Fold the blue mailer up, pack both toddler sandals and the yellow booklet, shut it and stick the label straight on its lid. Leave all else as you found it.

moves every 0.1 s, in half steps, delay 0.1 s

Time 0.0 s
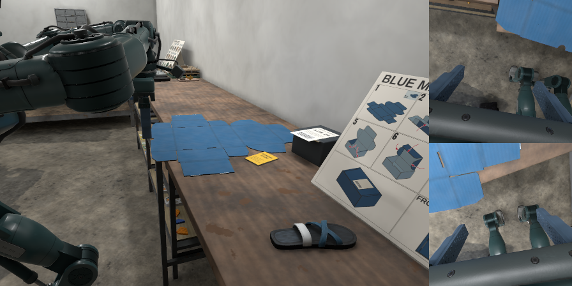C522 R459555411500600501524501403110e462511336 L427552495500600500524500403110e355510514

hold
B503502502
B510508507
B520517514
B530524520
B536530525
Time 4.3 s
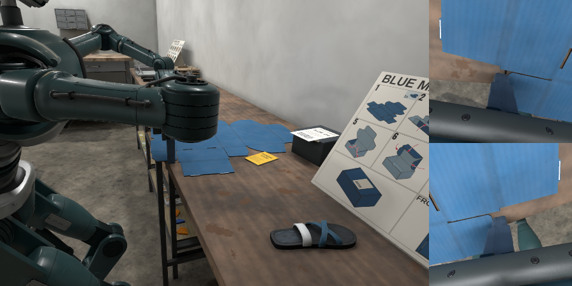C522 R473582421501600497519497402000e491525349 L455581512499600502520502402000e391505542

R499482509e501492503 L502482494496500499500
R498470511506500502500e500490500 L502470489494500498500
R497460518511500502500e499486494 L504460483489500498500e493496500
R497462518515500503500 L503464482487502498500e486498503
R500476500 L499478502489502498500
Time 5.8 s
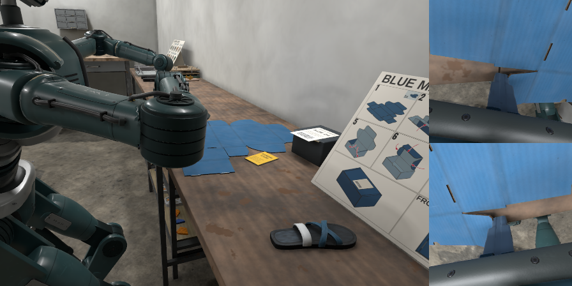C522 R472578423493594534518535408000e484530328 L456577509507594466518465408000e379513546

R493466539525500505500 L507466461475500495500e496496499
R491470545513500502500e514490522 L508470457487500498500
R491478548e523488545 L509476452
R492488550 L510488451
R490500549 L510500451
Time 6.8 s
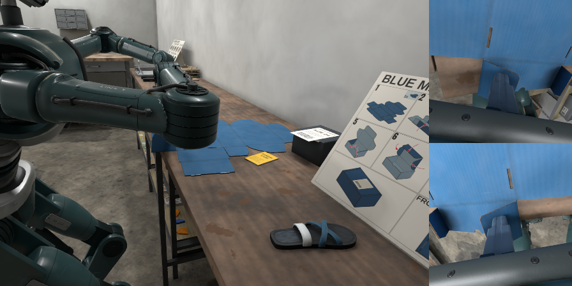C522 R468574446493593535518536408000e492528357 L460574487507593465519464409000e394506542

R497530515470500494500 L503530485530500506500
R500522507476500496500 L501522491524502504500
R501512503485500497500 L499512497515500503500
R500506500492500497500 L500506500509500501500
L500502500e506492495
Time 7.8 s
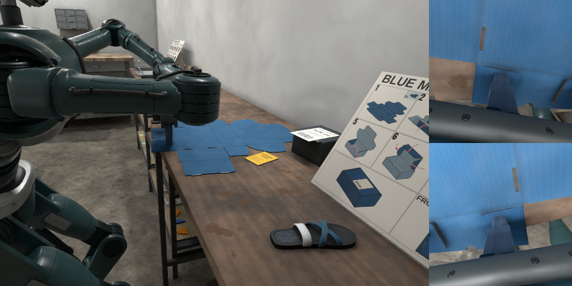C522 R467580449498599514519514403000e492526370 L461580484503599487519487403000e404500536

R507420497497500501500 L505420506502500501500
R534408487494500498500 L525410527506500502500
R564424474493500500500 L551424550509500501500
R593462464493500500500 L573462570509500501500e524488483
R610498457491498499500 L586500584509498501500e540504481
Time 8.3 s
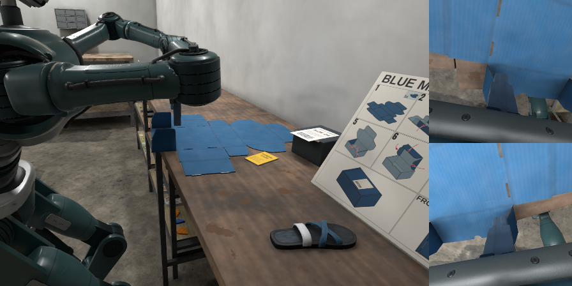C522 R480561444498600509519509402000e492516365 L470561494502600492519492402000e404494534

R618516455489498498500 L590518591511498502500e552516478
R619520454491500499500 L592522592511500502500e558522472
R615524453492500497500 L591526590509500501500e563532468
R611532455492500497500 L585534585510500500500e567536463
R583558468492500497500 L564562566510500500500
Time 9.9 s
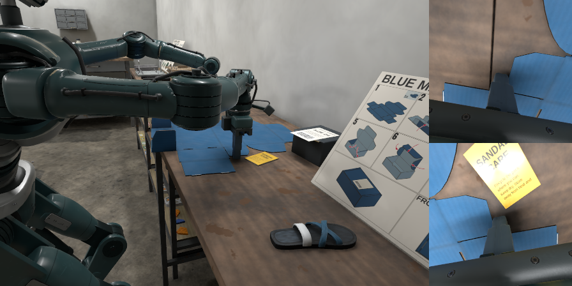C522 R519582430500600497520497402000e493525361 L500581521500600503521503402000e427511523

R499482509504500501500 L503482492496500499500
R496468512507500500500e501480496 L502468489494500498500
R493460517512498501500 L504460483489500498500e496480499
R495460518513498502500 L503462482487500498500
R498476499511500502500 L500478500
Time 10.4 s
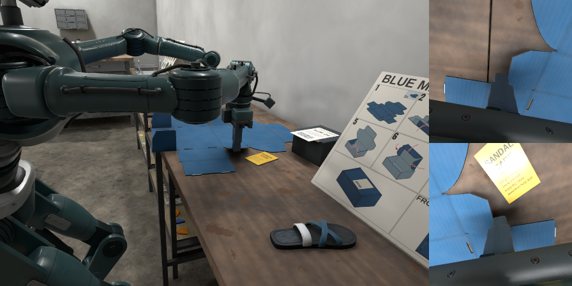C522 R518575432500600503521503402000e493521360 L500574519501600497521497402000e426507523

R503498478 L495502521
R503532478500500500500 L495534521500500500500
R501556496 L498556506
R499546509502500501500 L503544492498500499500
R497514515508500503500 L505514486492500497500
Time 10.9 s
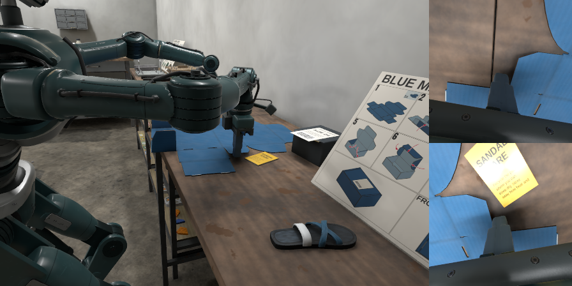C522 R519582429499600504521505402000e492525356 L500581522501600495521495402000e425511524

R496492517525500505500 L503492485475500495500
R497482515543500508500 L502482489459500493500
R495472518552500509500 L503472482451500490500e485524519
R494466523549500510500 L505468475452500489500e485520514
R493464532538500509500 L508466467461500493500e495510504
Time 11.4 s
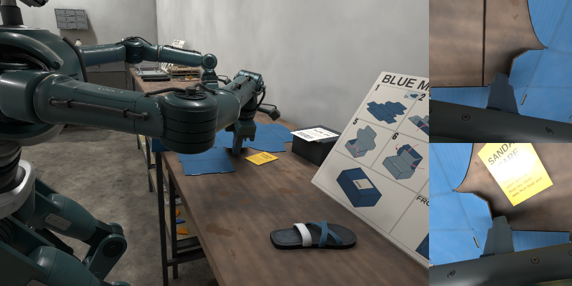C522 R518577433492592538519539410000e490531344 L500576518508592462519461410000e422517528

R492466540525498505500 L508468460475500495500
R489470544513498502500 L510470454487500498500
R489476548 L509476452496500499500
R489488551 L511488449
R490500549497500501500e510490546 L511500449
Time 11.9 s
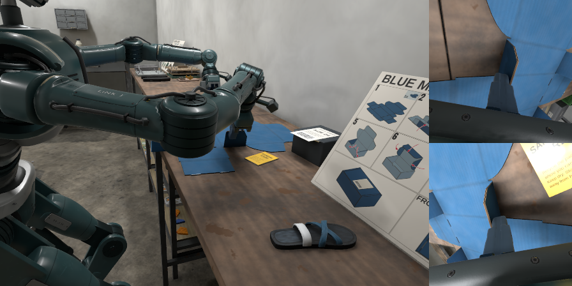C522 R515570445490587549518550415000e491531350 L503569506510587451518450415000e423516528

R491510548489500498500 L511510452509500501500
R492518543482500495500 L510518458519500504500
R493526539475500495500 L509526462525500505500e524476473
R494532530470500494500 L507532468528500505500e525478471
R497534522468500493500 L503532478530500506500
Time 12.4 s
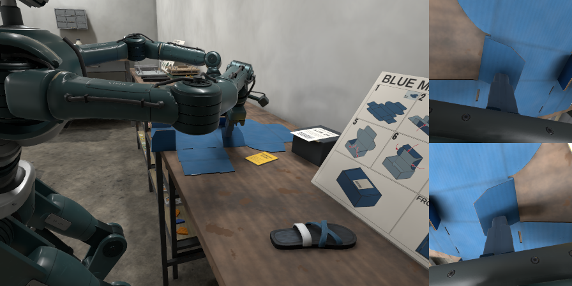C522 R513574455492593535520536409000e493528363 L505574496507593465520464409000e427513524

R498530513470500494500 L502530487530500506500
R500520507476502496500 L503522492524500504500
R501512503483500496500 L502512497517500504500
L500504500509500501500
R500502500
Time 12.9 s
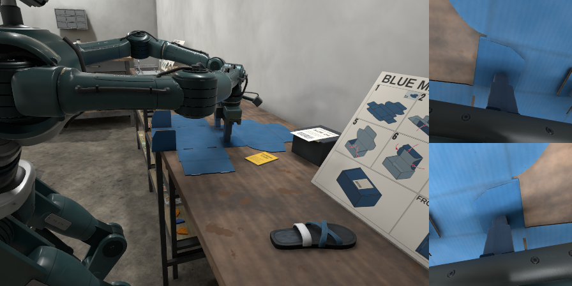C522 R513580458497599513521514403000e491525379 L506579493503599486521486403000e432510516

hold
L500502500
R500496500500500500540 L500496500
R500468500500492500540 L500462500
R499436502498482499540 L498422496500504500540
R500428500498458496540 L490406479497524493540e482452505
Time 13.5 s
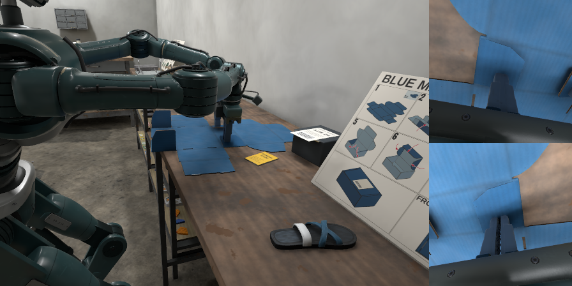C522 R513577458497599513523514404008e491524379 L506576493503599487521486403000e432508516

R500440500496436495540 L481416460496546488540e476454510
R501454496496426495540 L473450445495562482540e475474519
R502460489496424495540 L468482434495570479539e477492523
R509470480496426495540 L466500433495574479500e482506522
R514484473496426495540 L467504436495574479500e487510518
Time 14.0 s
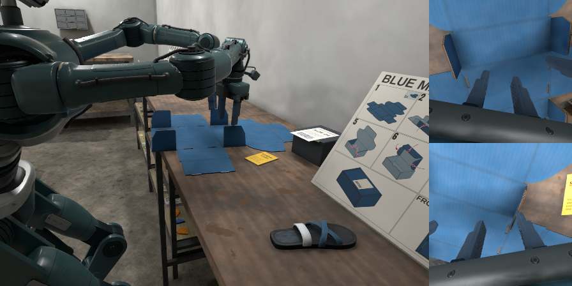C522 R513561456495600508576508436058e490516382 L499559480509598480469484406044e425500521

R516506470496424495540 L467510436495574479500
R514524473495424494532e501502484 L466516437495574479500
R510540482495424494500 L469530442494574481500
R507548490496428495500 L472548452494572481500e503540509
R503568495498448496500 L483570469494564481500e508548506
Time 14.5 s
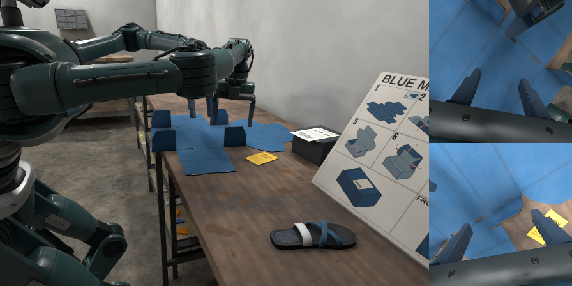C522 R516566450498600501600502500103e491518379 L491565463510594468414492450060e424508524

R501582496499470497500 L490584483496552485500e507552505
R498570499498486499500 L496572495498530492500
R500546500 L498548499
R499522502 L500524500
L500516500500500500500
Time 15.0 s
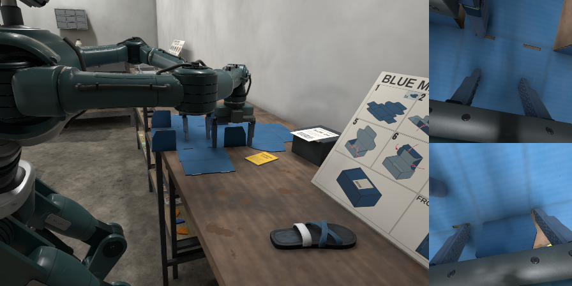C522 R517581450500600500598500521104e491524379 L489580460508593463402500479060e426517525

L500516500
hold
R500508500
R493492500
R488478499
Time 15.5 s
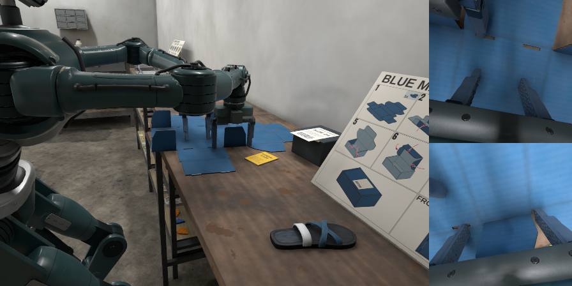C522 R516581449500600500598500521104e491524379 L489580460508592463402500480060e426517525

R488472499
R491480499
R488482499501500503500
R484476499501500506500
R480470498499500509500
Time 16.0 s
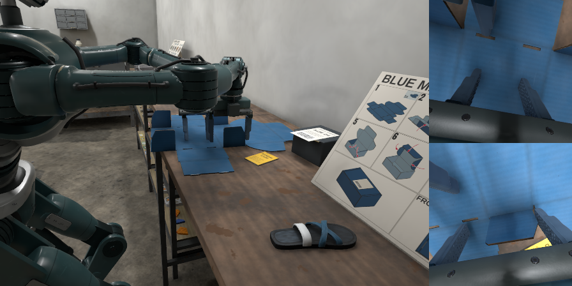C522 R513574449500600500598500520104e492521377 L489580460507592462402500481061e426517525

R478468497498500511500
R472468498498500511500
R466468496497498508500
R459472493497492508500
R456478489499488509494
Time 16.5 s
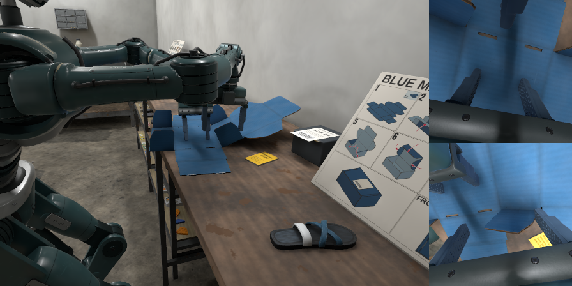C522 R508566448495600499598505521105e492518376 L489580460507592462402500481060e426517525

R456488487500482507500
R457498485498478506492
R459508486498476506500e502498487
R463516487497476508494
R467522487497476508500
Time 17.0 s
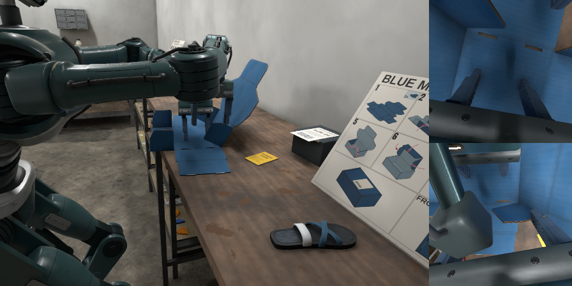C522 R498561444495600498593505537088e492516372 L489580460507592462402500481060e426517525

R474528492497480508500
R485528494497486508500
hold
hold
hold
R482526497 L483484496509496494460
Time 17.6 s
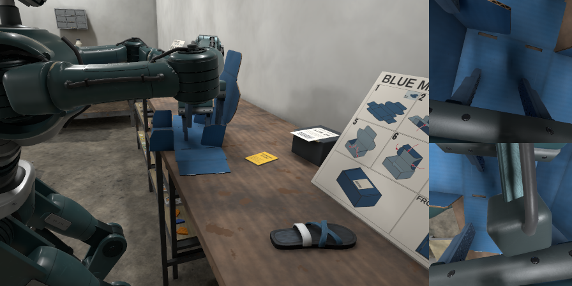C522 R494562442496600497588504548086e492516370 L489580460507592462402500481060e426517525

R469526496 L459458486516496487460
R472524495 L421460470522496482460
L392486459526498479460e481430499
L380504456530498477463
L378508455530498477500
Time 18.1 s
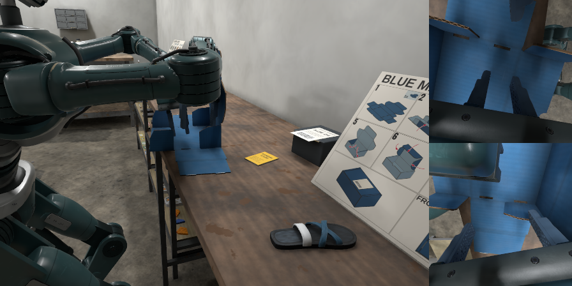C522 R490563442496600497588505548086e492517369 L473574454520596479403515480028e421505526

L380516456529498479500
L395528462527498482500
L447544478519498486500e562502417
L499554494511498491500
L515538503
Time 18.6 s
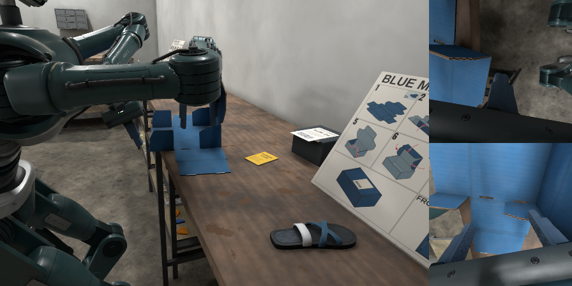C522 R490563442496600497588505548086e492517369 L447582443540592504409540486000e436498506

L508516503502500501500
hold
hold
R497524501 L515498503
R497528501 L528496505
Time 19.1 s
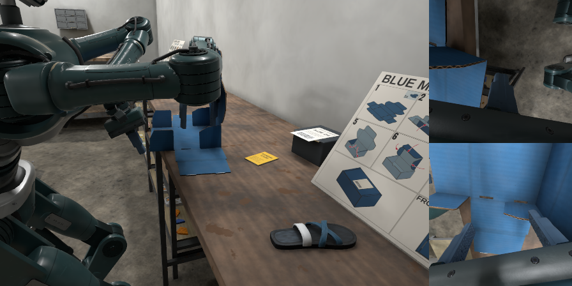C522 R490563442496600497588505548086e492517369 L448585444540591506410541486000e436499506

L525490505
L514482505500498500500
R496528499 L511474502501498496500
L513468502501500491500
L518464503502500487500
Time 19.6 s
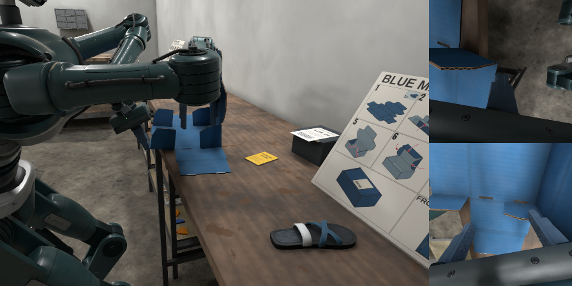C522 R490563442497600498588504548086e492517369 L452580445541591507410542486000e434495508

L522460503503500482500
L533458506503500475500
L541458507504500473500
L549464507503500478500e488476496
L553474508502500487500
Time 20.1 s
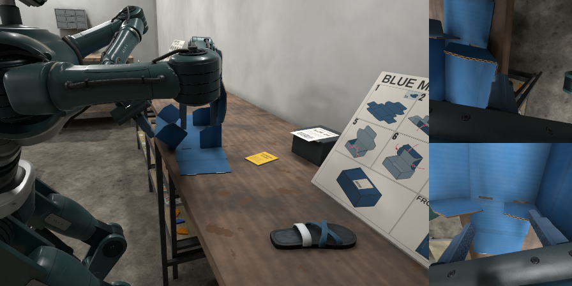C522 R490563442497600498588503548086e492517369 L459570446557582509419558487000e431489507

L558484508500500493500
L555492509
L537498506501500498500
L517502504
hold
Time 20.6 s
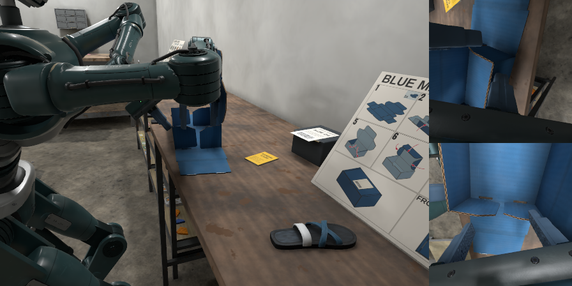C522 R490563442497600498588503548086e492517369 L469566447561579510422561488000e429488509

hold
R495522504492518519494 L508504503
R492516512490536525500 L511504502
R492520512494540520500
R492524509496534509500
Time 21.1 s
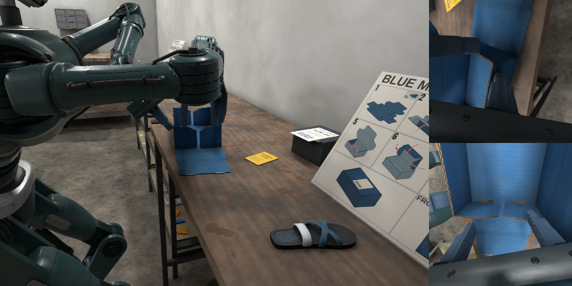C522 R490562444491600497594510533081e492517371 L470566448561579510422562488000e429489509

R493530503501524496500e501502496
R494534498503512485500 L500502507
R493530495501504491500 L485492543496492502500
L470482586491478506500e432488574
R495526497497502505500 L458480614484458513500
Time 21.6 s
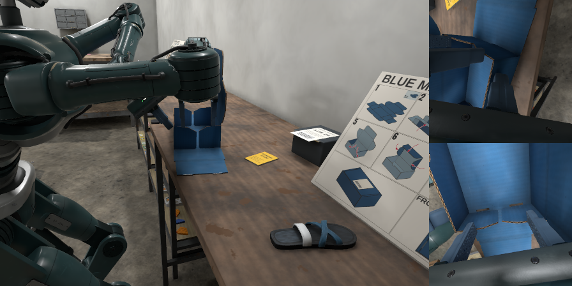C522 R490563446501600501598499520080e492515370 L469565451560579510422561485000e427488512

L457486626479440517500
L462496629475430522500
L469502629472424522500e397528568
R499526497 L472506624471422524500e404530555
L474508623471420524500e414536543
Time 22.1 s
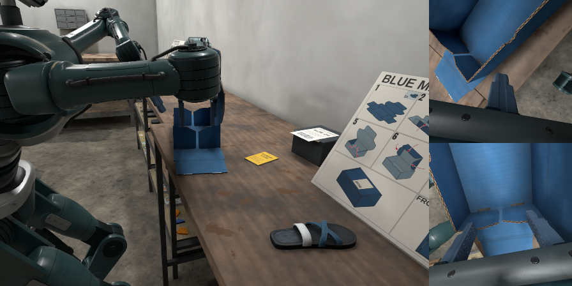C522 R489563446500600501598500519080e492515370 L457562487536591520441538429000e394494538

L480510624472420522500e426538534
L490512624472422522500e442534523
L515518620475428522500
L545522614478436518500
L571526605485456514500
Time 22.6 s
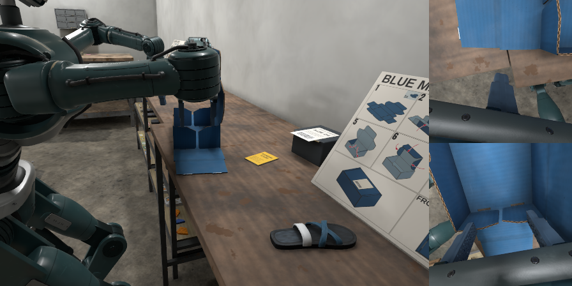C522 R489563446500600501598500519080e492515370 L455565520505600507500507400000e384502543

L585532595493476507500
L584548582499490502500e579516481
L570562568
L543562540503502499500
L518552513
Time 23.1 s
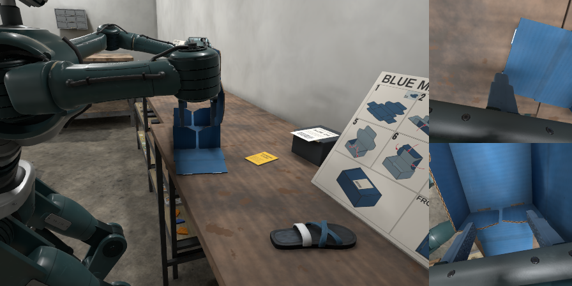C522 R489563446500600501598500519080e492515370 L473577542499600501518501402000e401508540

L506530499
L505512496
hold
hold
L515506489500506500500
L522504482500508500500
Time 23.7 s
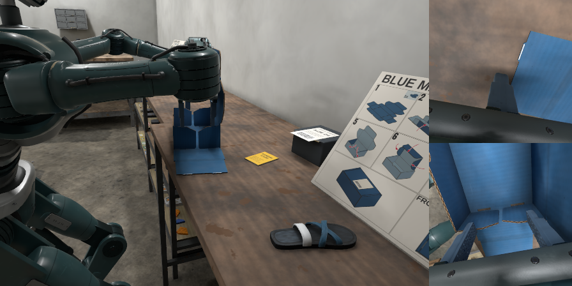C522 R489563446500600501598500519080e492515370 L474581543499600502517502401000e403509539

L520500482498506499500
L511494491494502498500
L506484495482502497500
L506478492471502497500
L505470486457500495500
